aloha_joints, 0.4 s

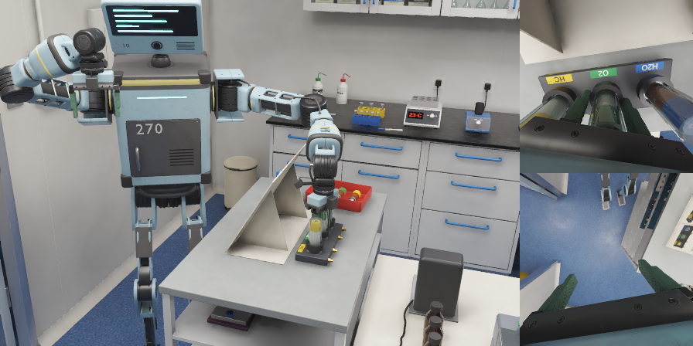R joints 122 38 -73 101 -66 115 -109, 389 -187 431, 0 0 -100, 0 100 0, 110. L joints 99 59 -109 72 -84 71 -126, 503 486 67, 0 0 -100, -66 76 0, 56. Torso joints 504. Base. Camera 1985 36 840, -92 15 -36, 16 99 1
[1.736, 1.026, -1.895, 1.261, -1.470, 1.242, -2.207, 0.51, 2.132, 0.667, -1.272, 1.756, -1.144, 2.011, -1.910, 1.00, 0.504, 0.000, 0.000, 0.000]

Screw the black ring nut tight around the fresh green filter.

[1.733, 1.021, -1.890, 1.259, -1.478, 1.251, -2.316, 0.64, 2.132, 0.666, -1.272, 1.756, -1.144, 2.011, -1.911, 1.00, 0.504, 0.000, 0.000, 0.000]
